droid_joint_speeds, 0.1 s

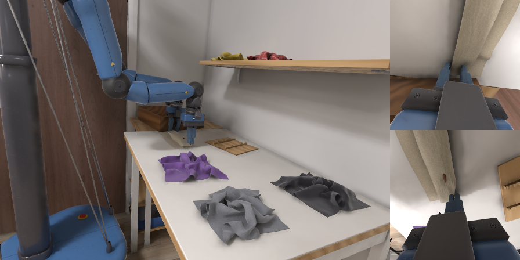R joints 3 9 86 0 -95 -85, 489 -237 32, 0 0 -100, 99 -14 0, 2. L joints -26 27 57 1 -87 -72, 527 -5 21, -6 0 -100, -99 14 6, 27. Torso joints 704. Base. Camera -46 -1047 336, 55 80 -25, 83 -54 8

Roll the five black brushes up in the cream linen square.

[0.00, 0.00, 0.00, 0.00, 0.00, 0.00, 1.00, 0.00, 0.00, 0.00, 0.00, 0.00, 0.00, 0.71, 0.000, 0.000, 0.000, 0.00]
